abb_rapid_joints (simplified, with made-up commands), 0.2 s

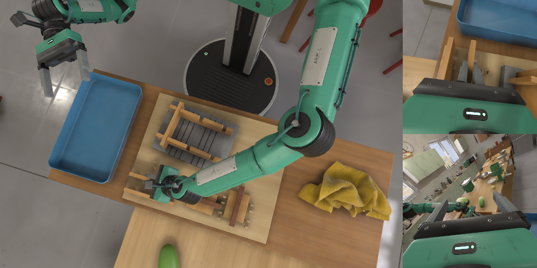R joints 20 24 8 124 -112 62 3, 605 -248 404, 76 65 -7, 58 -72 -38, 110. L joints 87 11 -130 60 -7 28 -88, 728 -27 73, 13 -71 -70, -99 -17 -1, 11. Torso joints 729. Camera 700 180 1051, -19 -11 -97, -45 90 -2
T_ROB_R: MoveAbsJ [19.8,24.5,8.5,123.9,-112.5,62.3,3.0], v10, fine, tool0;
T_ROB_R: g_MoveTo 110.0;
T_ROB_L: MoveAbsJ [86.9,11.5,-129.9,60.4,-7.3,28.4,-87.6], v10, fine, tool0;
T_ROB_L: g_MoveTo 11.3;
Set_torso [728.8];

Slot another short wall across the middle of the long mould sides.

T_ROB_R: MoveAbsJ [19.8,24.5,8.5,124.0,-112.5,62.3,3.0], v10, fine, tool0;
T_ROB_L: MoveAbsJ [91.8,13.1,-131.5,66.8,-7.1,24.5,-83.0], v200, fine, tool0;
T_ROB_L: g_MoveTo 0.3;
